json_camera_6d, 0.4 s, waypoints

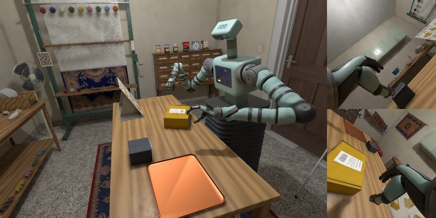R 60 -153 1333, -5 96 26, -62 18 -76, 47, tips 13 10 105, 17 69 106, 4 70 106. L 152 43 886, -78 56 28, 62 73 29, 57, tips 13 -4 105, 18 -74 106, 3 -74 105. Base. Camera 576, -6 -92 -39
{"right": {"position": [0.060, -0.153, 1.333], "rotation": [0.781, 0.201, -0.591, -0.622, 0.177, -0.763], "gripper": 0.047, "thumb": [0.013, 0.010, 0.105], "index": [0.017, 0.069, 0.106], "middle": [0.004, 0.070, 0.106]}, "left": {"position": [0.152, 0.043, 0.886], "rotation": [0.047, -0.398, 0.916, 0.621, 0.730, 0.285], "gripper": 0.057, "thumb": [0.013, -0.004, 0.105], "index": [0.018, -0.074, 0.106], "middle": [0.003, -0.074, 0.105]}, "base": [0.000, 0.000, 0.000]}

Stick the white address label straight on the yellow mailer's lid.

{"done": true}
